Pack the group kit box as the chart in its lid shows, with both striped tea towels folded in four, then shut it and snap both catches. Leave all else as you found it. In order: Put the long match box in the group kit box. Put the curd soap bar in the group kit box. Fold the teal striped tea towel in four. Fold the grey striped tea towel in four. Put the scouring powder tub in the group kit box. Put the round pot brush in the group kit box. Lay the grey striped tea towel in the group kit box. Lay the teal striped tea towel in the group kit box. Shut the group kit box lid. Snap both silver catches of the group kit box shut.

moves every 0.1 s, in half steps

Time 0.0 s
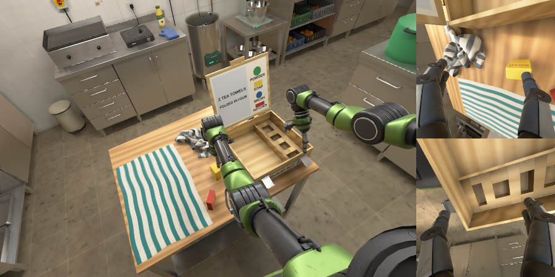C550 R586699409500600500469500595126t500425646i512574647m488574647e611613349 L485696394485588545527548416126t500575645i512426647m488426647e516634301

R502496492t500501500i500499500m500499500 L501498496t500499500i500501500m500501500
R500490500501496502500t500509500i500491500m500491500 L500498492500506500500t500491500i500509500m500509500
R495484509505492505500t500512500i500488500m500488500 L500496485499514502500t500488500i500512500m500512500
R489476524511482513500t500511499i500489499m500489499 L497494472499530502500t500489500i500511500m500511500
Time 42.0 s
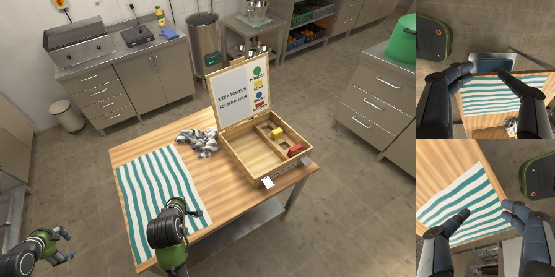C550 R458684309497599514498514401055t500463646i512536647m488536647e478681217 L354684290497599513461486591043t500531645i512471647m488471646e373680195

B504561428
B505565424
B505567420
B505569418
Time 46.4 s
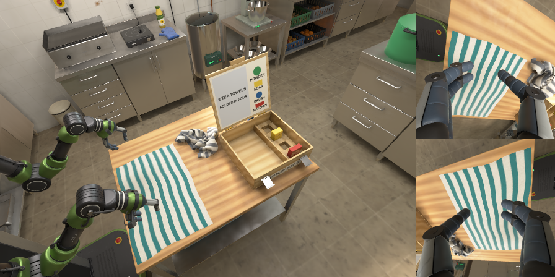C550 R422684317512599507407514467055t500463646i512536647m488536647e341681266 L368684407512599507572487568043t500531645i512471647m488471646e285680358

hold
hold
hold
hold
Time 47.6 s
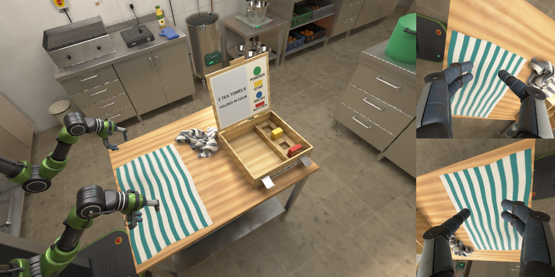C550 R423685317512599507407514467053t500464646i512535647m488535647e341681266 L368685407512599507572487568047t500532645i512469647m488469646e285680358

R520544487496504505500t500503499i500498499m500498499 L522544510496500505500m500497500
R530564481495506509500t500507499i500494499m500494499 L533562515495500509500
R540584476495508511500t500498500i500501500m500501500 L546584521493500510500
R547596472494510513500t500497501 L552596523493500510500
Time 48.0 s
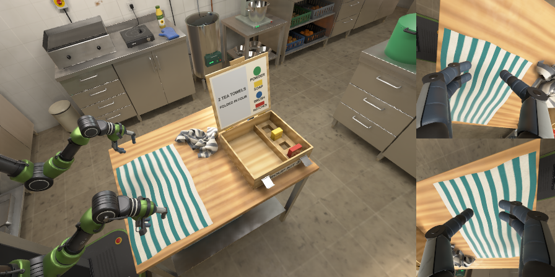C550 R428696314506600504405507470046t500468645i512531646m488531646e342680265 L374696410506600504572493569050t500534645i512467647m488467646e288680359

R545594473493510510500 L552596523493500510500
R540584476493508509500 L544586521493500509500
R530564481496506507500 L533564515496500507500
R521544485496504505500 L522544510
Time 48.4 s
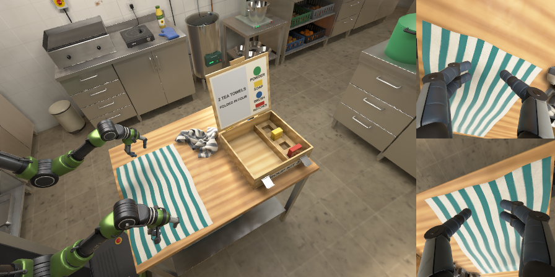C550 R435711310500600501403500475050t500466646i512533646m488533646e345680265 L382711413500600500573500569050t500534645i512467647m488467646e294678362

R509524490 L511522505
hold
hold
hold
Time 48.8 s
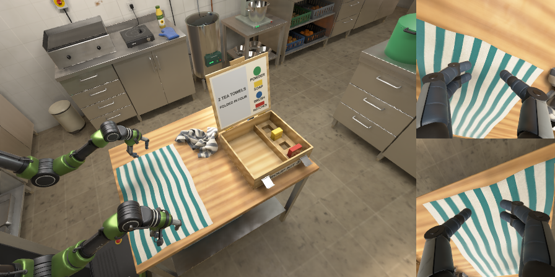C550 R436713309500600500403500475050t500466646i512533646m488533646e345680265 L383713414500600500573500569050t500534645i512467647m488467646e295677363

hold
R500500500 L498502499
R498512499 L498512499
R498528501500502500500 L498528499500502500500
R496548501 L498546499
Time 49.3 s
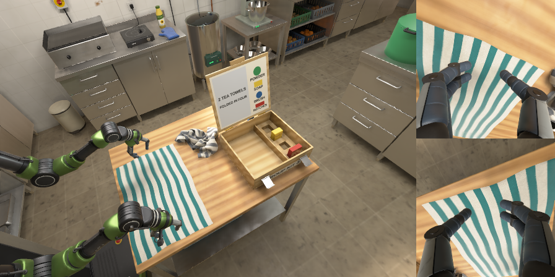C550 R436715309500600500403500476050t500466646i512533646m488533646e345680265 L383715414500600500573500569050t500534645i512467647m488467646e295677363

R498562501 L498560501
R498566499 L498566501
R498562499 L498560499
R498550499 L498548499
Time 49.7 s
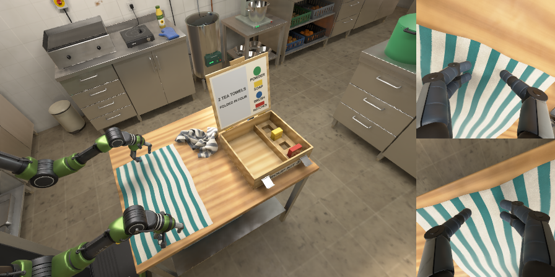C550 R436725309499600500403499476050t500466646i512533646m488533646e344680264 L383725414500600500573500568050t500534645i512467647m488467646e293678362

R498536499 L498534499
R498522499 L498520499
R498512499 L498512499
R498508499 L498508499
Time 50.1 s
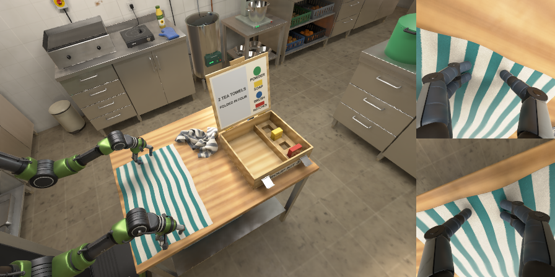C550 R436730309500600500403500476050t500466646i512533646m488533646e343680264 L383730414500600500573500568050t500534645i512467646m488467646e293678362

R496510499i500500501 L498506499
R498508499m500500501 L498508499
R498506499i500500501 L498506499
Rt500501500 L498504499m500499501
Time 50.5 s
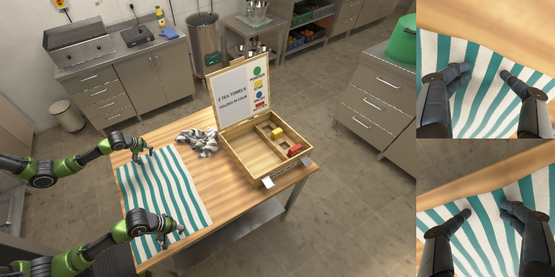C550 R436730309500600500403500476050t500465646i512533646m488533646e343680264 L383730414500600500573500568050t500534645i512467646m488467646e293678362

hold
hold
Rt500505500i500496501m500496501 Lt500496501i500504501m500504501
R497504497i500495500m500495500 L498504499500500500500
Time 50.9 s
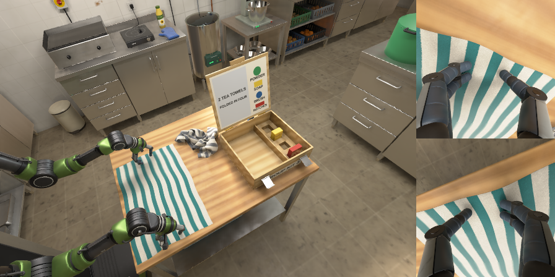C550 R436730309499600500403499476047t500468646i512532647m488532647e343680264 L383730414500600500573500568048t500533646i512468647m488468647e293678362

Rt500505500 Lt500495500i500505500m500505500
Rt500505500i500495500m500495500 Lt500494500i500506500m500506500
R500504500t500505500i500495500m500495500 L498504499t500494500i500506500m500506500
Rt500505500i500495500m500495500 Lt500495500i500505500m500505500
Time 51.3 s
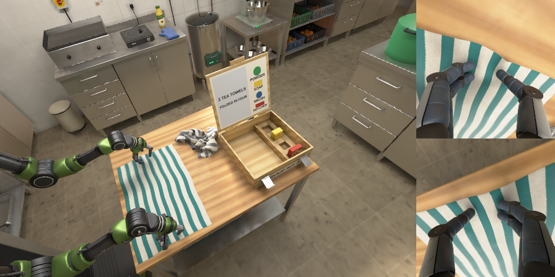C550 R436730309500600500403500476038t500473646i512528646m488528646e343680264 L383730414500600500573500568037t500527646i512473647m488474647e293678362

Rt500506500i500495500m500495500 Lt500494500i500505500m500505500
Rt500506500i500495500m500495500 Lt500494500i500506500m500506500
Rt500506500i500495500m500495500 Lt500494500
Rt500506500i500495500m500495500 Lt500494500i500506500m500505500
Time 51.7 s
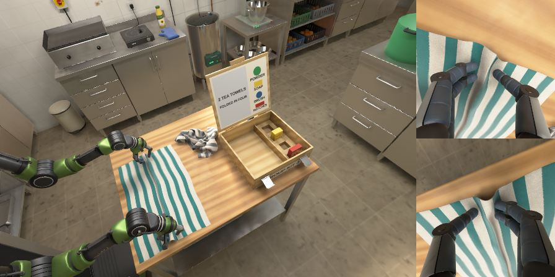C550 R436730309500600500403500476027t500479646i512523646m488523646e343680264 L383730414500600500573500568026t500521646i512478647m488479647e293678362

R497506497t500506500i500495500m500495500 Lt500494500i500506500m500506500
R497506497500500500500t500506499i500495500m500495500 Lt500494500i500506500
Rt500506499i500495500m500495500 Lt500494500i500506500m500506500
Rt500506500i500496500m500495500 Lt500495500i500506500m500506500
